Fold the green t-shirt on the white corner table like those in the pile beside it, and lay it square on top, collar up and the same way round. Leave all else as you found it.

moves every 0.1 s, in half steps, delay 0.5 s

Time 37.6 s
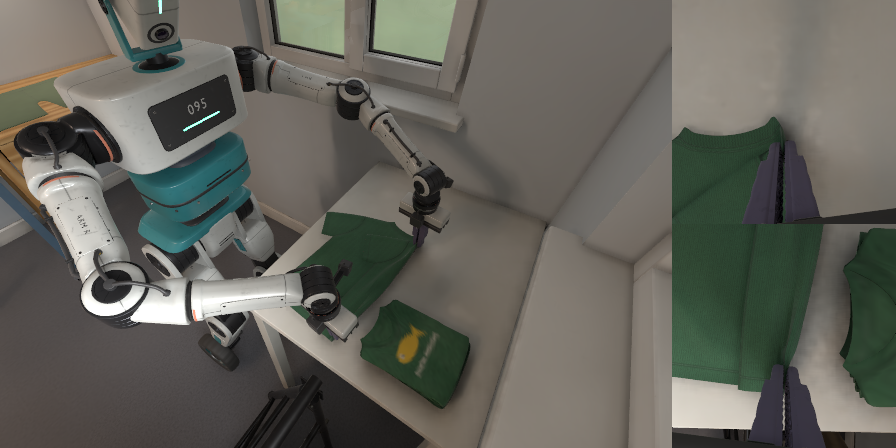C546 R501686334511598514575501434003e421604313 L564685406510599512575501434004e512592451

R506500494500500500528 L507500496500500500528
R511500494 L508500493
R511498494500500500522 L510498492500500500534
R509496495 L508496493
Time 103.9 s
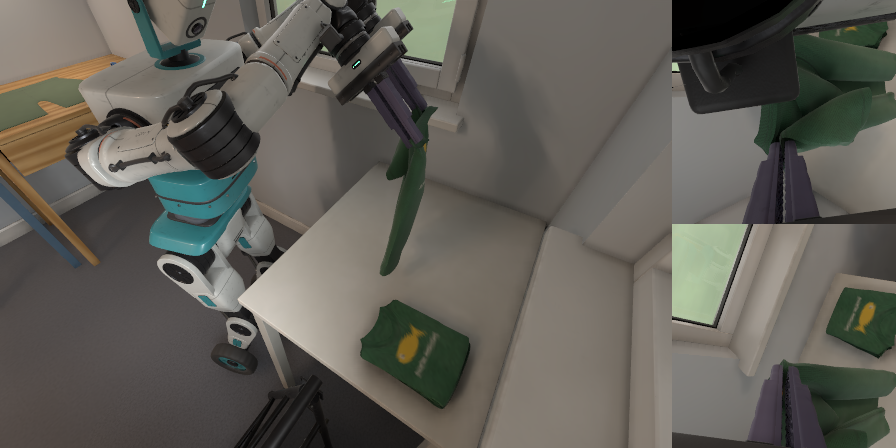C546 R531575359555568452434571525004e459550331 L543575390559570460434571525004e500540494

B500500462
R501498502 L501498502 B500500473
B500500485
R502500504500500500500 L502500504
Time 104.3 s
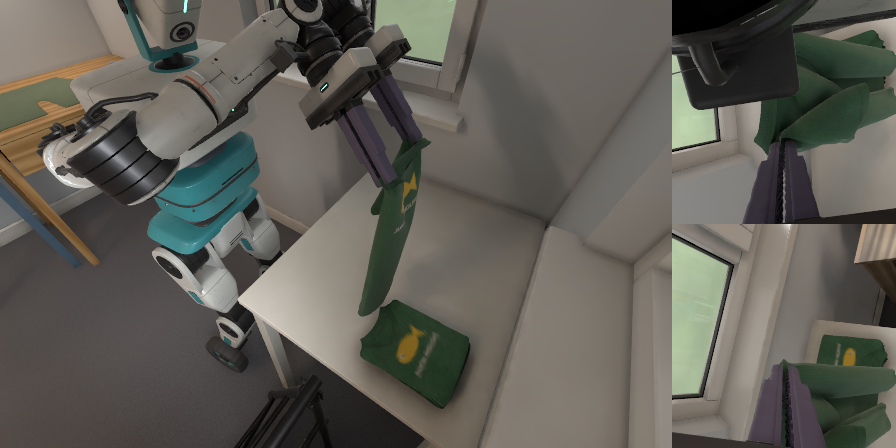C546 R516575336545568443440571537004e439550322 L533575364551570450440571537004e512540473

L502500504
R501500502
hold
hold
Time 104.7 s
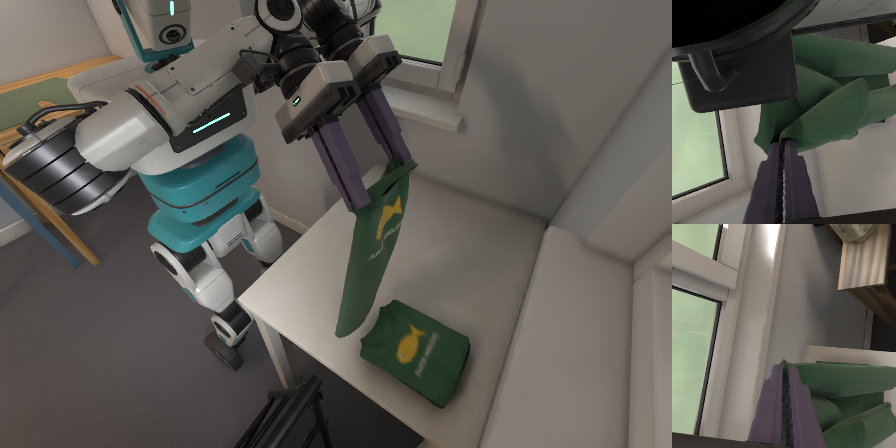C546 R509575328541568440442571541004e430550319 L528575355547570446442571541004e515540463

R500500500
hold
hold
hold
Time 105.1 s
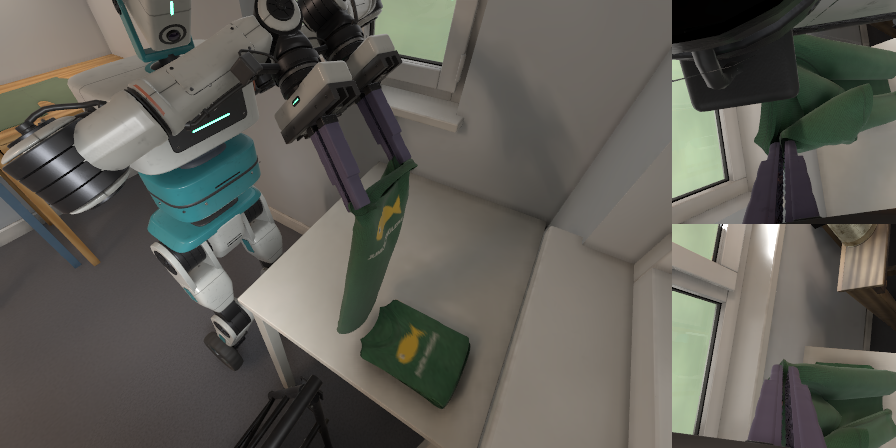C546 R510575329541568440442571541004e430550320 L529575356547570446442571541004e515540464

hold
hold
hold
hold
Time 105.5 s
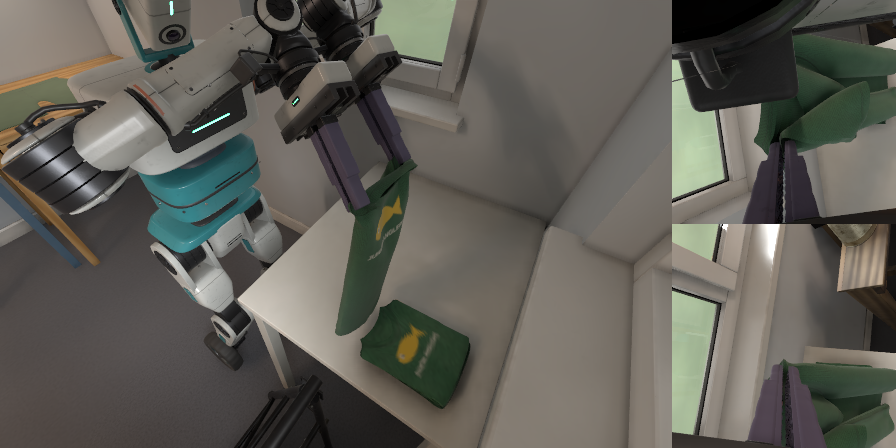C546 R510575329541568440442571541004e430550320 L529575356547570446442571541004e515540464

hold
hold
hold
hold
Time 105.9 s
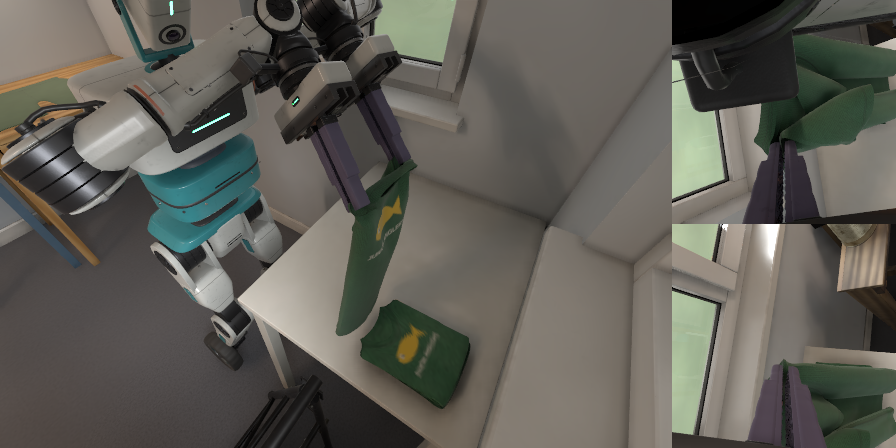C546 R510575329541568440442571541004e430550320 L529575356547570446442571541004e515540464

hold
hold
hold
hold
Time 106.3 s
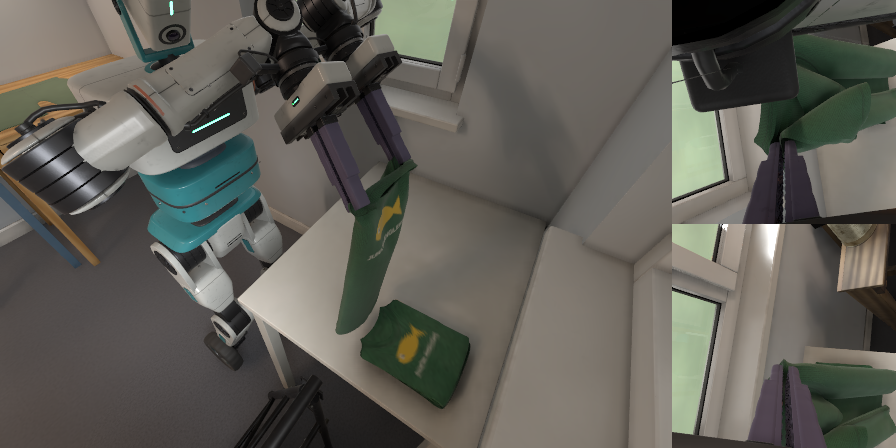C546 R510575329541568440442571541004e430550320 L529575356547570446442571541004e515540464

hold
hold
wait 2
R499510503 L499510503
R500520504 L499518503499500498500
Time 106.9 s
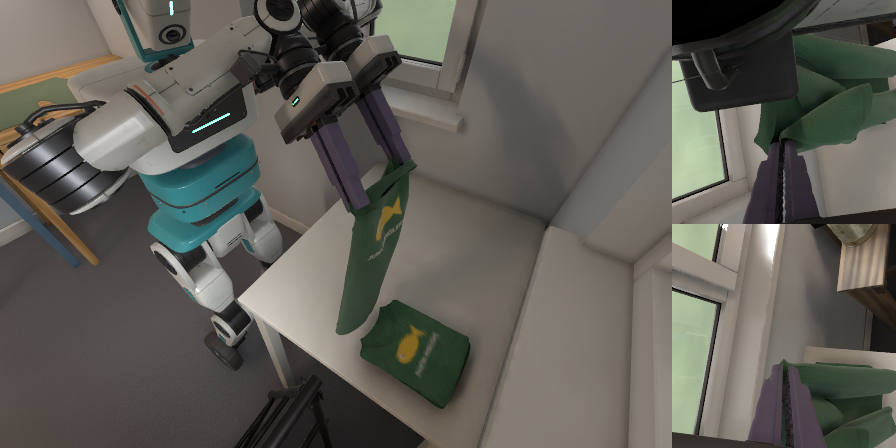C546 R510575329541568440442571541004e430550320 L529575356547570446442571541004e515540464

R500524504499502498500 L501524502
R501526502 L504528503
R504530500499500498500 L504530500499502498500
R508530498499500498500 L507528496
R514528492499500498500 L514528492499500498500
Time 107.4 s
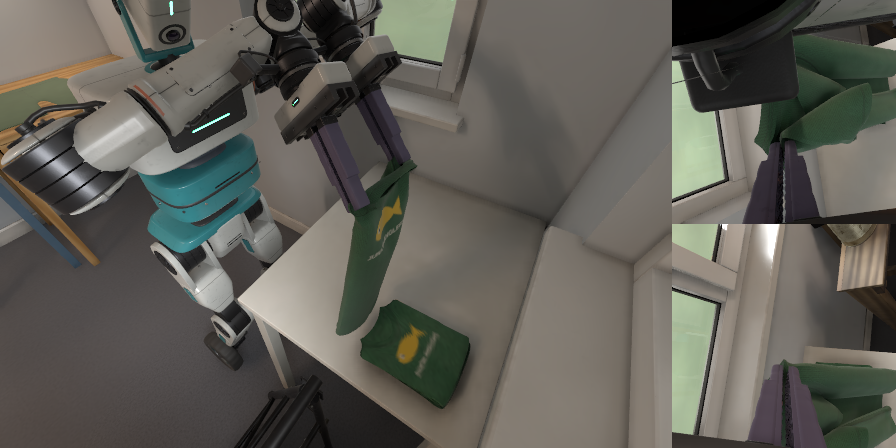C546 R510577329541568440442571541004e430551319 L528577356547569446443571541004e516541464

R518528488498500496500 L521526488498500496500
R524526482 L524526482496500497500
R528524480498500496500 L528526480496500497500
R531524478 L531524478
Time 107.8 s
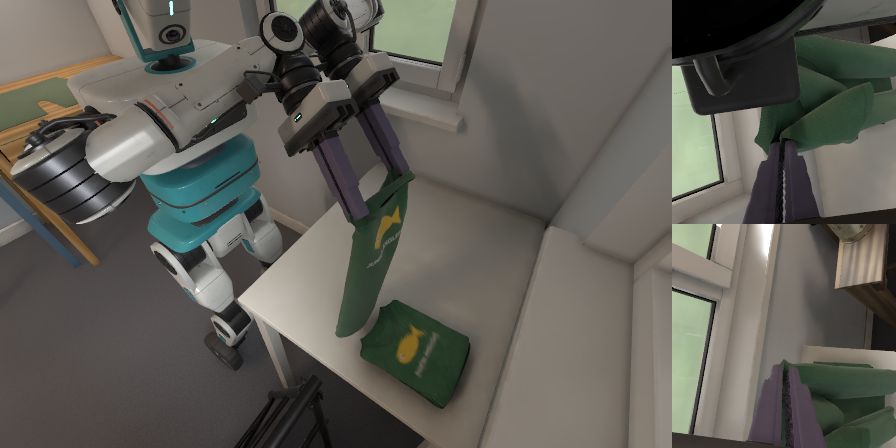C546 R511583329542567439444572540004e431555318 L529584356548568445444572541004e518544465

R531526478498500496500 L531524478498500496500e503510485
R530526479498500496500 L529526477498500496500
R528526480498500496500 L528526480498500496500
R528526480498500496500 L527526483498500496500
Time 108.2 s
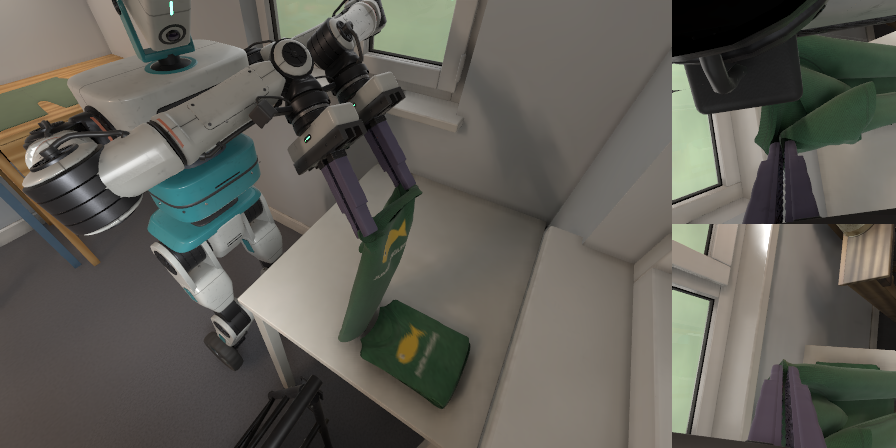C546 R516589325543565438445574539004e432558318 L535589352549566444445574539004e519548463

R526526481498500496500 L524526482498500496500
R524526485498500496500 L524526482498500496500
R522526486498500496500 L523526483
R522524486 L522524486498500496500
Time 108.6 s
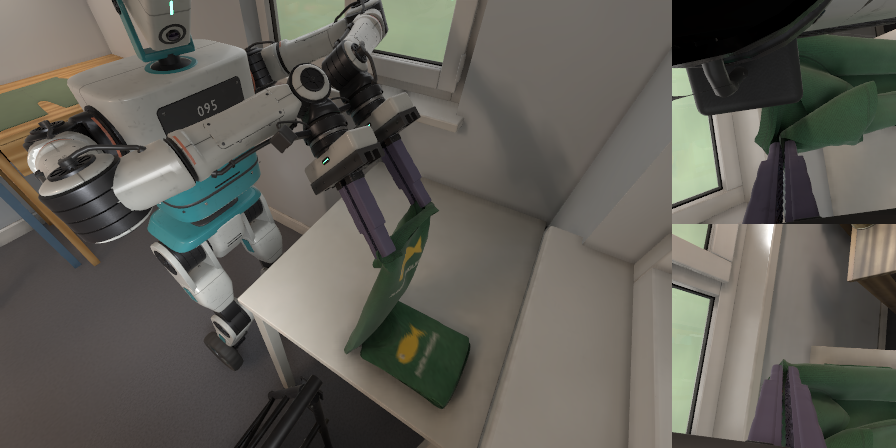C546 R522595321544564437447575539004e433562318 L541595347550565443446575538004e520551460

R520524487498500496500 L518524488
R517522489 L517522489496500497500
R515518490 L515520490
R513518491499498498500 L514516492499500498500
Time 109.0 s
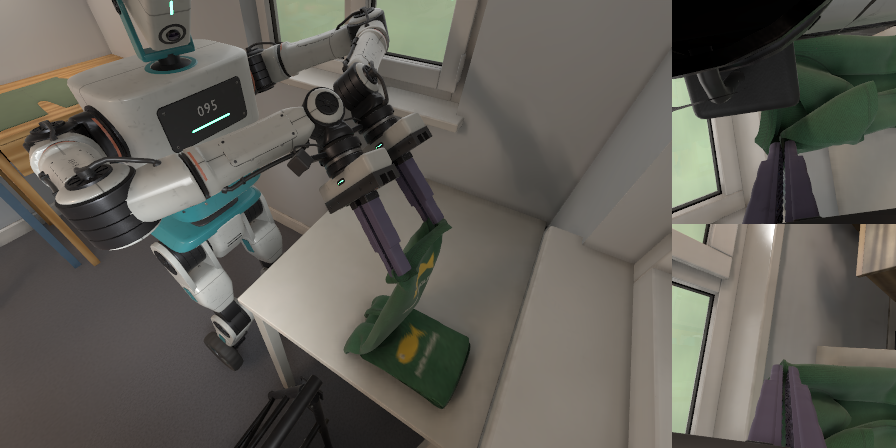C546 R528601317545562436448577537004e435566319 L547601343552563442448577537004e521555457

R511516494 L512514493
R504508495499500498500 L507508496499500498500
L502502499
hold
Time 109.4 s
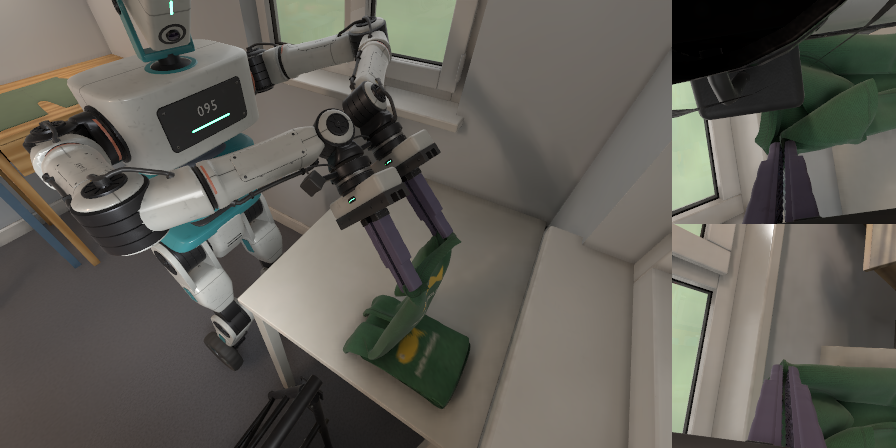C546 R532606314546561435449578537004e436569319 L551606341553561441449578536004e522559455

hold
hold
hold
hold
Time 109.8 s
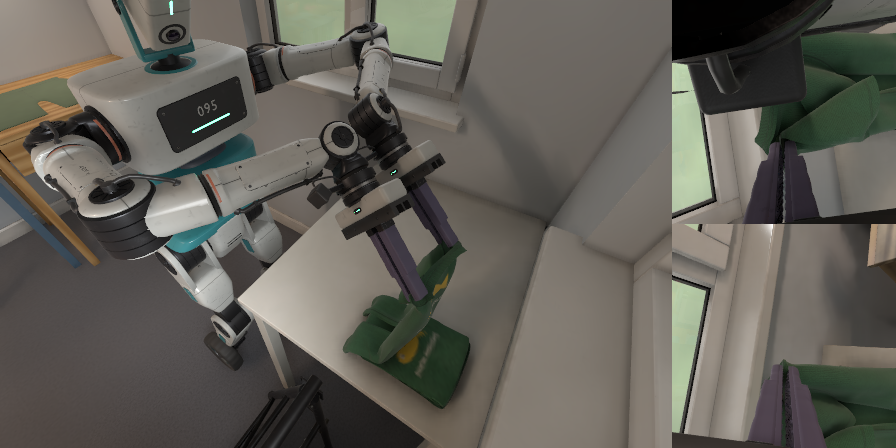C546 R533608313547560435450579536004e436570319 L552608339553561441450579536004e522561454

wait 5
R507504496 L507504496
R514510492499500498500 L512510493499500498500
R517514489 L517514489
R517514486499500498500 L517516486499502498500e498502488
R521516484498500496500 L519516485e498504488
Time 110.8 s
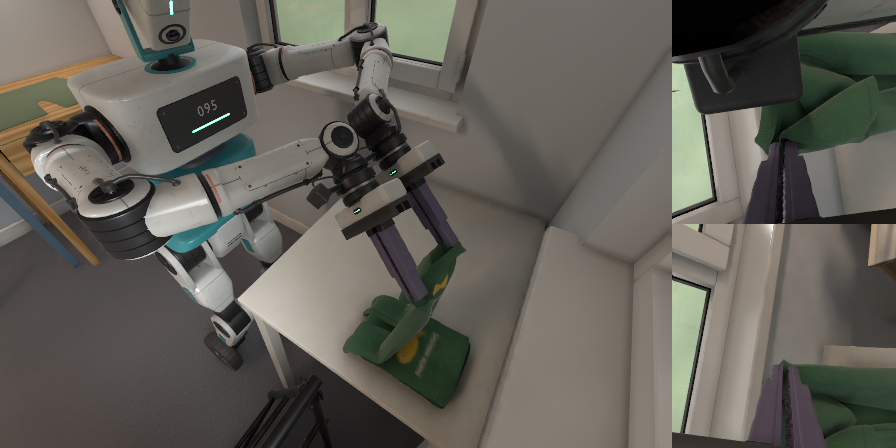C546 R533608313547560435450579536004e436570319 L552608340553561441450579536004e522560454

R524518485 L521514484498500496500
R525518484 L525518484
R524518482498500496500 L524520482498500496500
R524520482 L524520482
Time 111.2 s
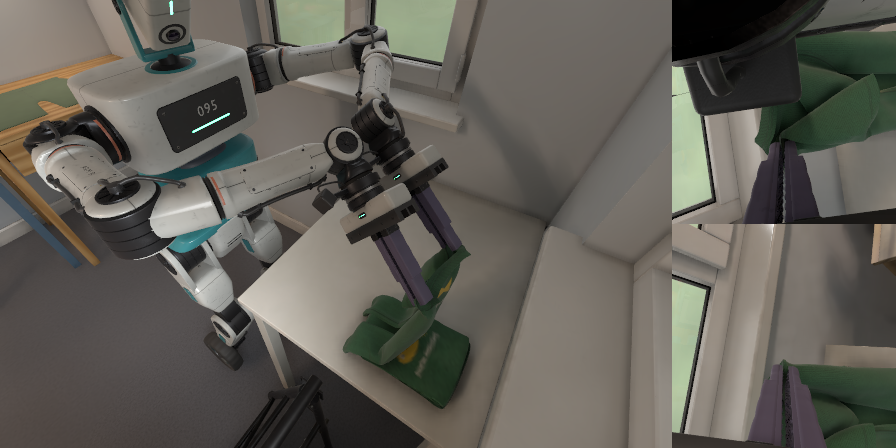C546 R536610311547559435450579535004e438572321 L555610338553560441450579535004e522562452

R525520484498500496500 L526518481
R527518483 L524520482499500498500
R524518482499500498500 L524518482498500496500
R523518483498500496500 L524518482496500497500
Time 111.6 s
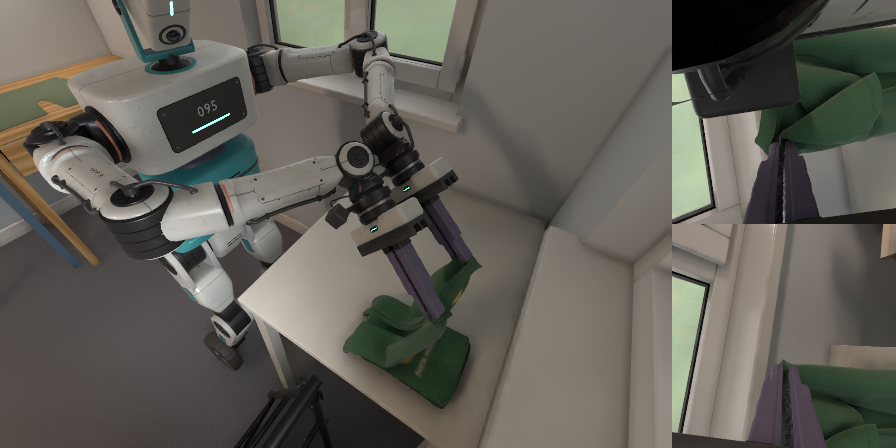C546 R542615307548557434452581534004e440575323 L561615333554559440452580535004e522565448

R523516483 L524516485
R521516484 L522516486499500498500
R520514487499500498500 L519514485498500496500
R517510489498500496500 L516512487
